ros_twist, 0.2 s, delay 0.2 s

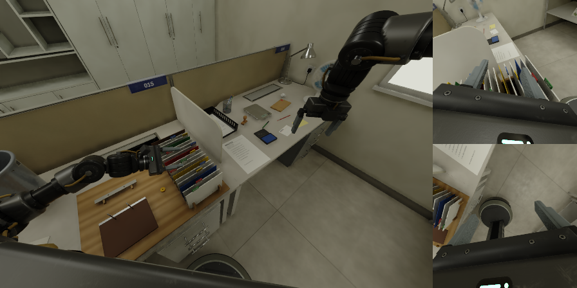R 568 -285 429, 0 0 -100, 0 -100 0, 110. L 493 219 290, 52 -79 -32, -82 -36 -44, 63. Base. Camera 129 11 776, 69 8 -72, 12 -99 0

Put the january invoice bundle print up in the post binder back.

right_twist: {linear: {x: 0.000, y: 0.000, z: 0.000}, angular: {x: 0.00, y: 0.00, z: 0.00}}
right_gripper: {position: 0.110}
left_twist: {linear: {x: -0.046, y: 0.126, z: -0.081}, angular: {x: -0.11, y: 0.52, z: 0.46}}
left_gripper: {position: 0.014}
cmd_vel: {linear: {x: 0.000, y: 0.000}, angular: {z: 0.00}}
